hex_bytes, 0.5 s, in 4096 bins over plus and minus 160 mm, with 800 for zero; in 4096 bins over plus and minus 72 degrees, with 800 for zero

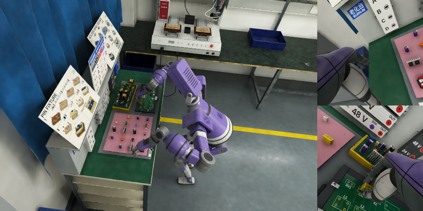R -74 1419 1350, 4 100 0, -99 4 12, 9, tips 15 32 124, 24 56 126, 7 56 126, -10 43 56. L -27 1283 779, 0 100 0, 98 0 19, 96, tips 15 12 123, 21 -106 124, 4 -106 125, -13 -107 122. Base. Camera 1480, 4 73 68, 100 -6 0

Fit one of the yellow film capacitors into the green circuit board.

8038118938257FE810FFF800800800800800800800800800800800800800800800800800800000800800800800800800800800800800800800800800800
